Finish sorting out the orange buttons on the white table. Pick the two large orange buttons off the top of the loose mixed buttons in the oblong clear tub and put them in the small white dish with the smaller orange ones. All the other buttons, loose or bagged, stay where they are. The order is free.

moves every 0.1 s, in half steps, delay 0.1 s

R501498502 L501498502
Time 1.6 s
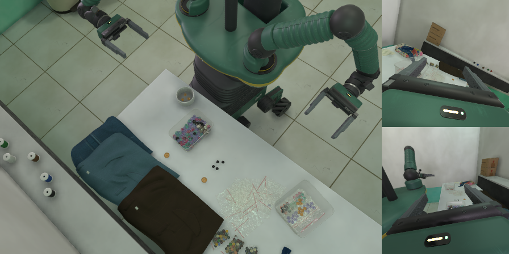C567 R427754439577507436437489423110e425695509 L588771359430507429429475566110e596698409

R501494502 L501494502
R499486503e500488500 L499484503e500488500
R499474503e498476501 L499472503e500474500
R499462503e497464499 L499462503e502464499
R501452502e502456499 L501454502e500456500
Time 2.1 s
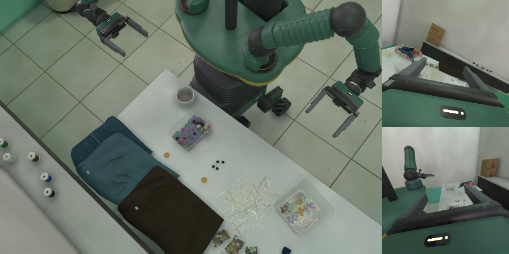C567 R427749439577507436437489423110e425691509 L588766359430507429429475566110e596694409

R500444500e504450500 L500444500e495450503
R500446500e504452500 L500444500e495450503
R499452503e503456501 L499450503e498454501
R499454503e500458500 L499454503e500458500
R499454503e500458500 L499454503e500458500
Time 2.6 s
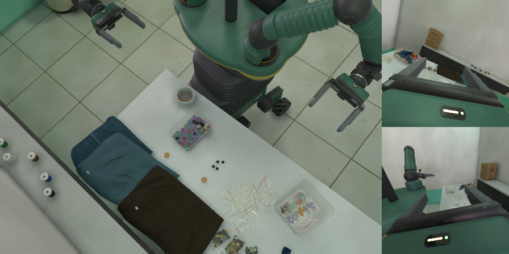C567 R427737439577507436437489423110e426681509 L588754359430507429429475566110e595683410

R501458502e498460501 L501456502e502460499
R501458502e498460501 L501456502e502460499
R501456502e500458500 L501456502e500458500
R499458503e499458498 L499458503e502460499
R499456503e500458500 L499456503e500458500
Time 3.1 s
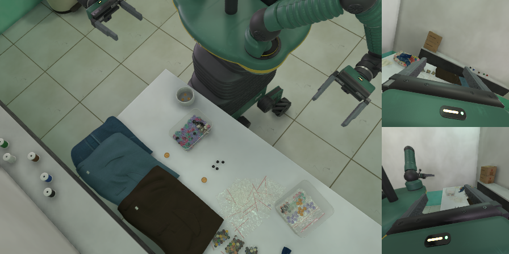C567 R427726439577507436437489423110e426669509 L588743359430507429429475566110e595672410

R501456502e500458500 L500454500e500458500
R501456502e500458500 L500454500e500458500
R499458503e497460499 L501456502e502460499
R499456503e498458501 L499456503e502458499
R501456502e497458499 L499458503e502458499
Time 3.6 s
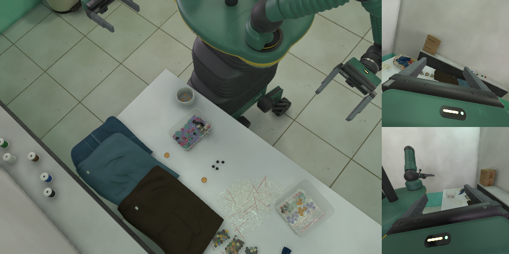C567 R427714439577507436437489423110e426656509 L588731359430507429429475566110e595659409

R501464502e494462499 L499464503e506464498
R499476503e494472499 L501474502e508474497
R498488501
hold
hold
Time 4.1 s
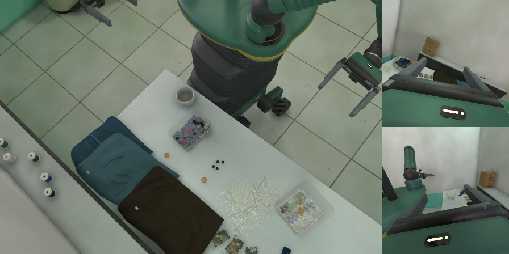C567 R427709439577507436437489423110e425650509 L588726359430507429429475566110e596654409

hold
hold
L485512498501500497492
L465530494502502496484
L445548488503504493500
L431562485504504491475
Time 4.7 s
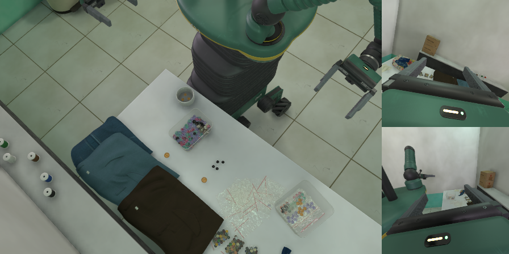C567 R427709439577507436437489423110e425650509 L583730358430509429429476567110e596655407

L423570483504504488500
L420572482506506487467
L422572481506506484500
L423574483506506484486
L421574484506506484500
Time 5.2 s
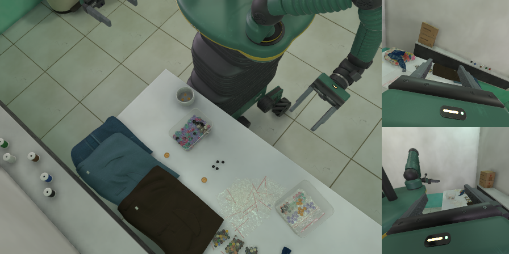C567 R427709439577507436437489423110e425650509 L563750353429520433430481569071e595661397

L423574483508506483491
L423574483507508481500
L423574483507508481492
L423574483507506481500
L424574484508506483492
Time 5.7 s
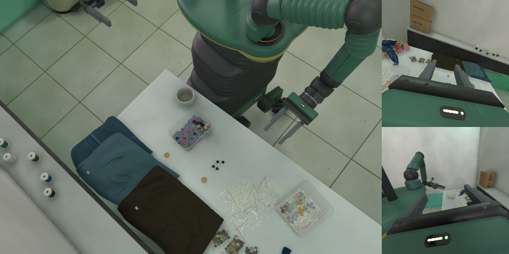C567 R427709439577507436437489423110e425650509 L544768348428532439432487573052e592668386

L424574484508508483500
R502496503 L424572482507508481500
L424572482507506481500
L425574483507506481500
L425574483507506481500
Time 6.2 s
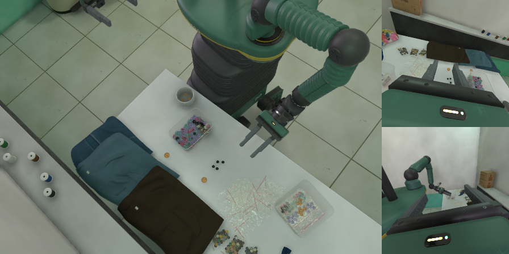C567 R427709439577507436437489423110e425650509 L523789343430547446436493576044e583680372

L424572482505506482500
L426572481506504484500
L428574479506504484500
L428574479505504485500
L428572479504504488500
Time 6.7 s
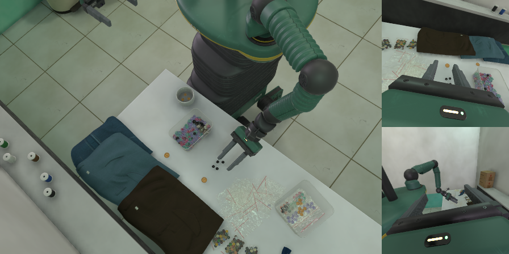C567 R427709439577507436437489423110e425650509 L501811337436561453440498580044e561696358

L436566481504504488500
L443556481504504491500
L459542484
L474530488501500497500
L488514496
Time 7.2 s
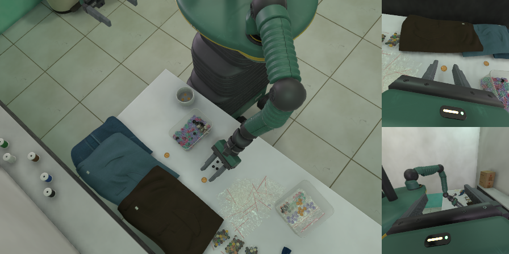C567 R427709439577507436437489423110e425650509 L486827332439567457442500582044e548707356

L497502499
hold
hold
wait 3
L501494502
hold
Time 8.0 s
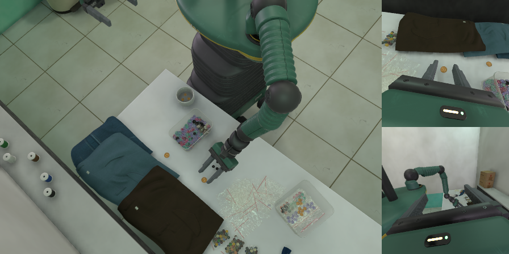C567 R427709439577507436437489423110e425650509 L485829331439567457442500582044e547707356

L501494502
hold
hold
hold
L496510500500500500493
L491522496
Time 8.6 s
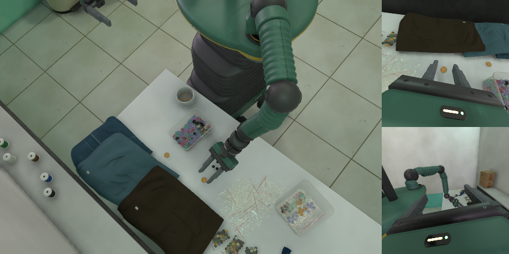C567 R427709439577507436437489423110e425650509 L485829331439567457442500582037e547708356

L490528495
L492526495
L495522496
L497516499
L498510501
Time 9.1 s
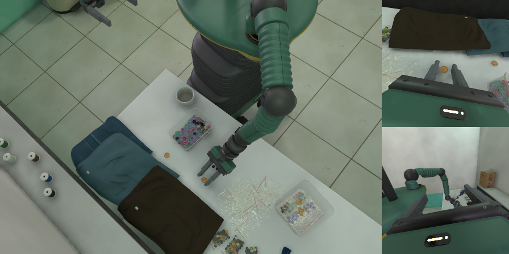C567 R427709439577507436437489423110e425650509 L483836330439567457443500582037e545714356

L500506500
hold
hold
hold
L501498502500498500494
L501502502498498501478
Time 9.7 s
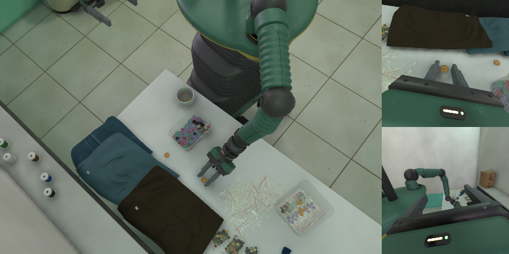C567 R427709439577507436437489423110e425650509 L483837330440567457442500581033e545716356

hold
hold
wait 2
L501500502502500499490
hold
hold
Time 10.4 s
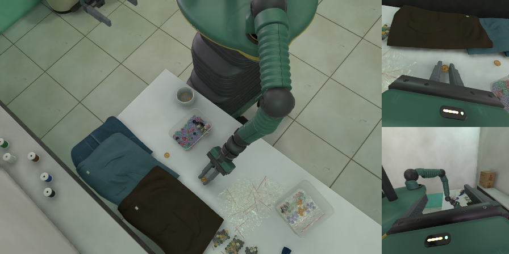C567 R427709439577507436437489423110e425650509 L483838330439566456442500581022e545717356

L499480510
L493458519500502500500e502462496
L467438526501508497500e483446496
L439432531500514496500
L418434535500520493500
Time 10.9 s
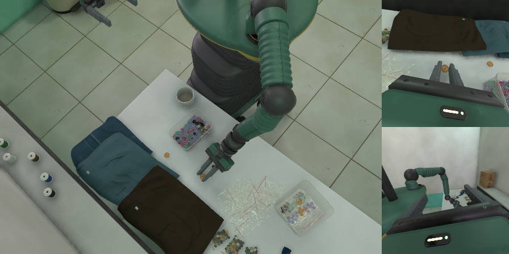C567 R427708439577507436437489423110e425650509 L478829334439567459444501583022e541706356

L409442536500524493500
L410446548502528492500
L419450563501530490500
L439458583501532490500e449448520
L462464600501534490500
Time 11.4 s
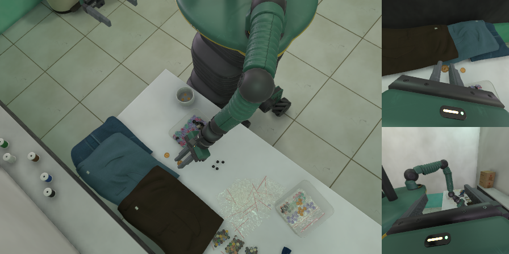C567 R427709439577507436437489423110e425650509 L458816344437572472463504593022e526693359

L485472611502534489500
L500480616502534489500
L513486617502536489500
L520492618502536489500e476478518
L526496616502534489500
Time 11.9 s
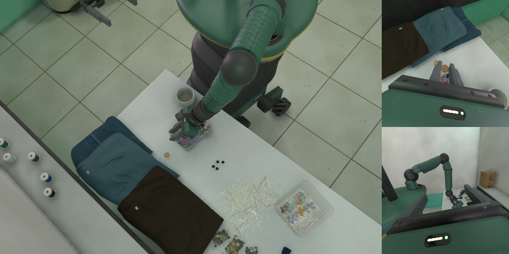C567 R427709439577507436437489423110e425650509 L455810376439579494497505600022e515680366

L529500617502534489500e453488527
L531504616502532489500e438492537
L528510612501530490500e436502538
L527520610502528492500e435518536
L525528607502526492500e426530544
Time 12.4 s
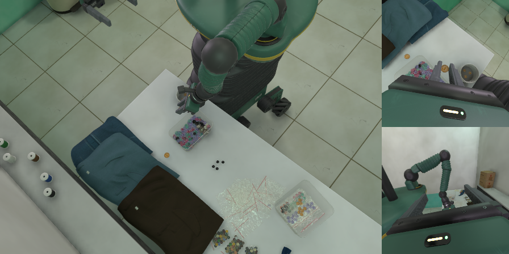C567 R427709439577507436437489423110e425650509 L461811403447584510523503597022e503679373

L522540595502522492500e422542552
L515546576501518494500
L508544550501510497500
L503536527
L502520511
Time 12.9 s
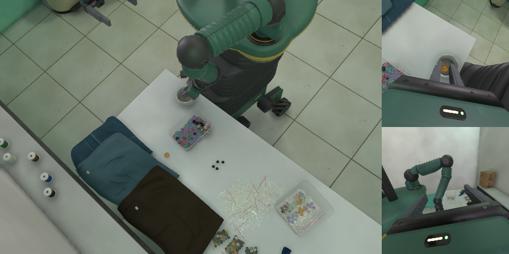C567 R427709439577507436437489423110e425650509 L466823425454587520540500591022e485692384

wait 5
L502498499
hold
hold
hold
L498510504
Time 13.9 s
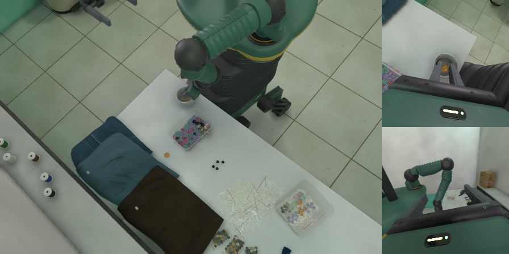C567 R427709439577507436437489423110e425650509 L466825426454587520540500592022e485693384

L493524507
L491532508
L492532505
L493526504
L498518504
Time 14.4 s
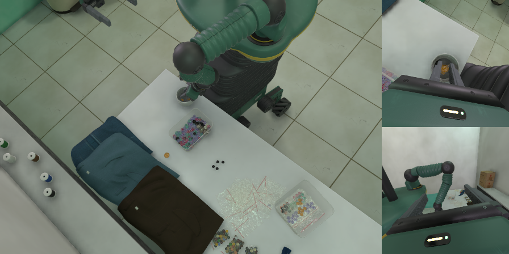C567 R427709439577507436437489423110e425650509 L464831427454587520540500592022e483700386

L498510501
L500506500500500500510
L500502500500500500507
hold
hold
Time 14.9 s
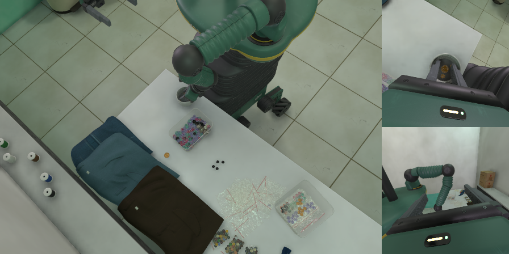C567 R427709439577507436437489423110e425650509 L463835428454587520540500592029e482703386

hold
hold
hold
hold
L502476499
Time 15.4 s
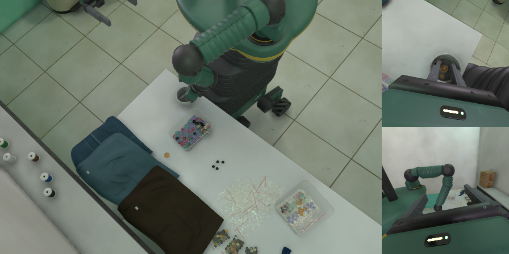C567 R427709439577507436437489423110e425650509 L463834428454587520540500592029e482703386

L500452496500500500507
L495430484499492498500
L491416470501482497511e503400527
L485414450502474496500e503390543
R503498501 L482422434501468494500e510396546
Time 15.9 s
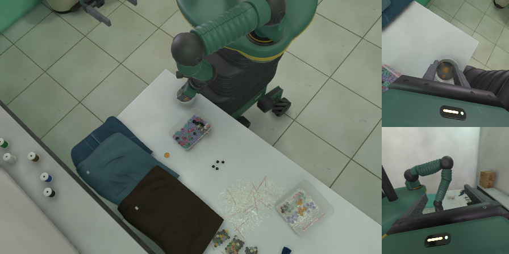C567 R427709439577507436437489423110e425650509 L461819423454587516532499595044e483682391

L479434419501466494500e517412541
L480446413501464494500e518428536
L481458410498464494500e515446531
L481466410498464494500e510460527
L484476411500464493500e506476520
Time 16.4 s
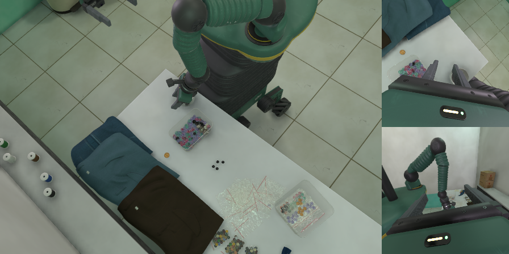C567 R427709439577507436437489423110e425650509 L456806404456589504505498600044e487666398

L485484410501464494500e509486504
L486494407500464496500e506500494
L489504405498462494500e500512486
L491522407500462493500e488528481
L488538410501464494500e482546476
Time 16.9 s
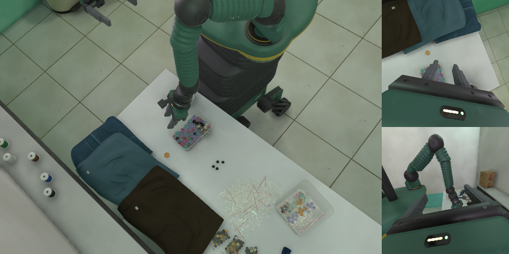C567 R427709439577507436437489423110e425650509 L451803380462592491472498596044e489664398

L488560425500466496500e465568486
L488576439500468496500e453584501
L489582460500472496500e453588511
L489576476498480497500e459582517
L493558488499488498500
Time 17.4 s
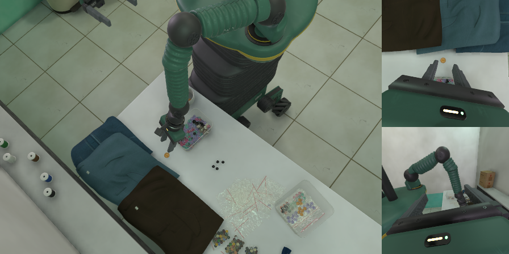C567 R427709439577507436437489423110e425650509 L447822361471594481443499582044e479685396

L494540494
L497522499
L500506500
hold
hold
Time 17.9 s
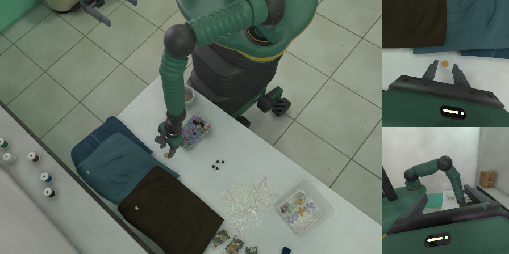C567 R427709439577507436437489423110e425650509 L446830360473594480440500580044e478691395

hold
L498510497500500500493
L493524493
L491530494
L493528493
L497524495
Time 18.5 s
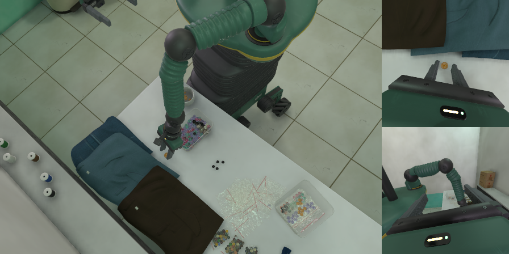C567 R427709439577507436437489423110e425650509 L444834359473594480440500580037e477696394

L499518498498500501500
L499510498
L502504499
L502500499
hold
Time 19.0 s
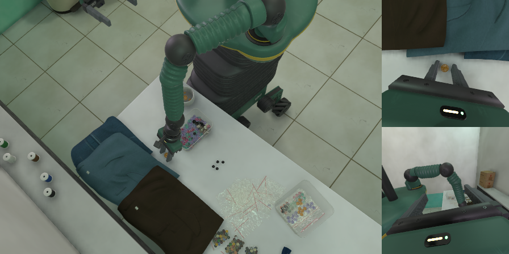C567 R427709439577507436437489423110e425650509 L444839358473594479440500580037e477701394

L500498500500500500478
hold
L503496501
hold
hold
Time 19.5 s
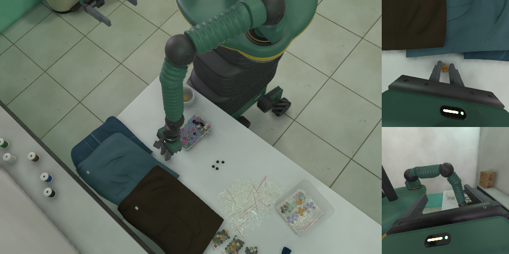C567 R427709439577507436437489423110e425650509 L443839358473594479440500580023e477701394

hold
hold
Le509500485
Le514500477
Le516498476
hold
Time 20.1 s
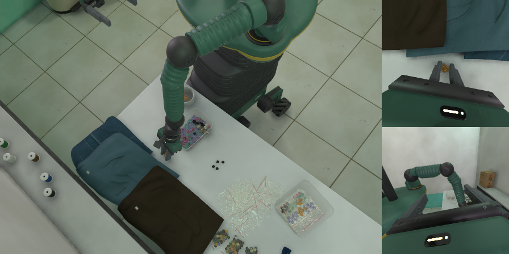C567 R427709439577507436437489423110e425650509 L444839358473594479440500580023e479700391

L505482504
L507462507
L499436517500508500500
L487416525500516500500e509424514
L482412540500524500500e508424521
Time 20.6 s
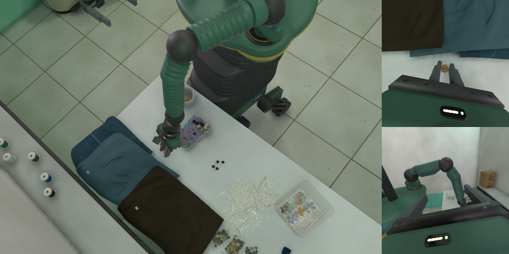C567 R427709439577507436437489423110e425650509 L443827361471594481445500583023e480689393

L484422553502530499500e511428524
L498438568502532499500e509440525
L514454579502534499500e507448529
L531468582500536500500e501460532
L541478580500538500500e500470533
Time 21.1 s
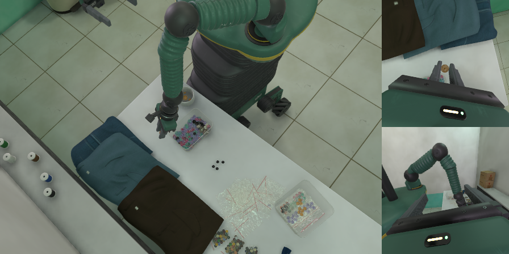C567 R427709439577507436437489423110e425650509 L443813376468594489468500595023e481675400

L548486579500536500500
L549492578502536499500
L550496575502536499500
L552498574502536499500
L554504577500536500500
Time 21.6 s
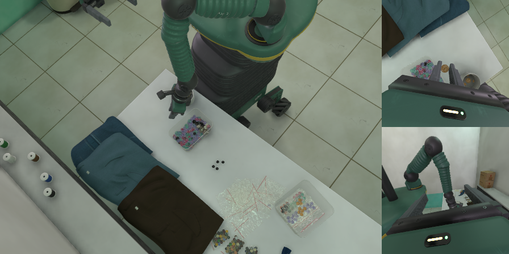C567 R427709439577507436437489423110e425650509 L456811398466594501504500600023e478669412

L553508580500536500500e485512528
L549518585500536500500e486522511
L544530588502534499500e485532498
L530542578502530499500e481546493
L516548563502524499500e483556487
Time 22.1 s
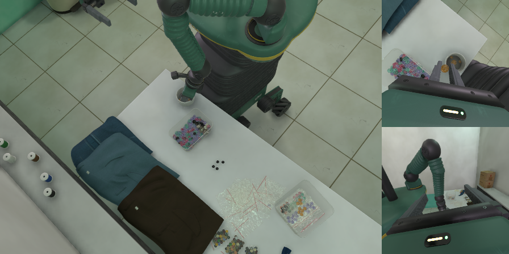C567 R427709439577507436437489423110e425650509 L467816418468594510532501595023e475674417

L502544544501514502500e484548486
L494534528501506502500e489538493
L494518513
hold
L502498499
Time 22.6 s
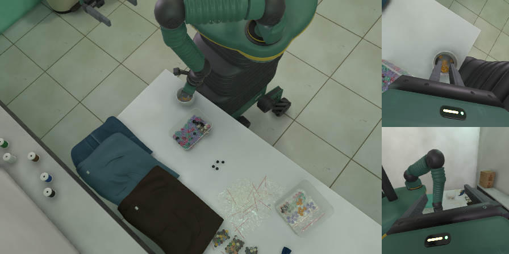C567 R427709439577507436437489423110e425650509 L466825427469594514541500591023e471685416

L502498499
hold
L501502502
L498514501e498516489
L494524502e495524489
L491528501e494530494
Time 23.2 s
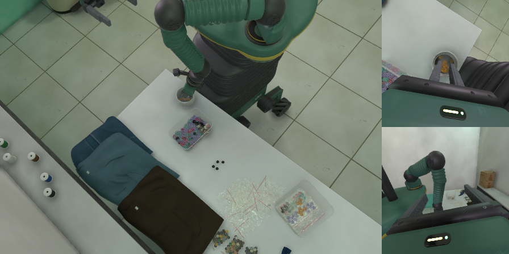C567 R427709439577507436437489423110e425650509 L466828427469594514540500591023e471686415

L493526504
L495520503
L497514502
L498508501e500512493
L501504502500500500510e501504490
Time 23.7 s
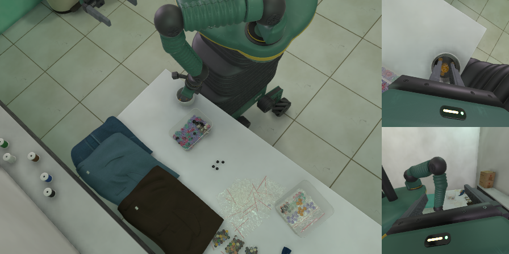C567 R427709439577507436437489423110e425650509 L464834427469594514540500591023e469693414

L502500499500500500507e502502492
L502498499e501500494
hold
hold
hold
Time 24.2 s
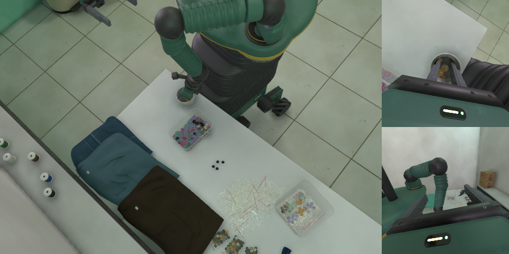C567 R427709439577507436437489423110e425650509 L464834427469594514540500591030e470693413

L506478498e501480509
L511454495500500500522e506458513
L519432488501500502500e514438508
L526418481503500505536e522426498
L535414473507500515500e533438462
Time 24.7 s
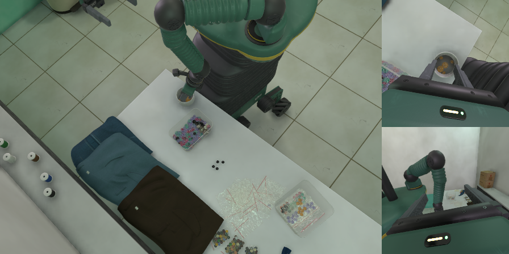C567 R427709439577507436437489423110e425650509 L467822425467593514540500591066e472682415

L539418468511500524530
L541430464512500530500
L540440465513500527522
L534456471510500520500
L526470477507500515500
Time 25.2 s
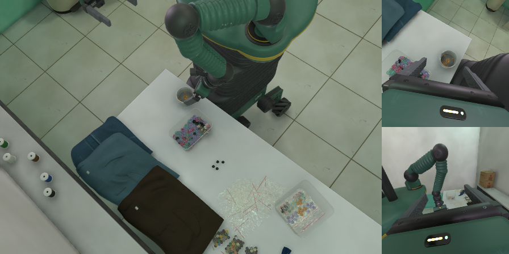C567 R427709439577507436437489423110e425650509 L476806417450584522540500592110e481676400

L516486488
hold
hold
hold
hold
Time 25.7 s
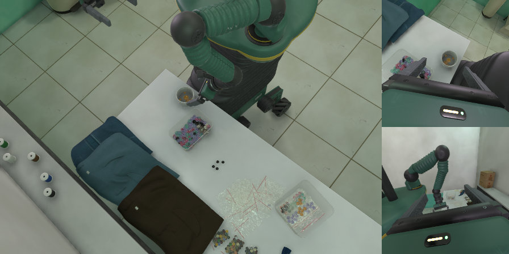C567 R427709439577507436437489423110e425650509 L478803415446581524540500592110e484676393

hold
hold
hold
hold
hold
